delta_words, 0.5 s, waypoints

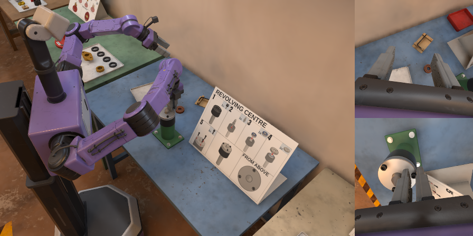R -33 905 965, 0 100 0, 79 0 61, 13. L -61 782 1237, 76 65 4, 6 0 -100, 68. Base. Camera 1883, -1 71 70, 100 1 0

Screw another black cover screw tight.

R near 1 ccw 74 L right 0 B500500500
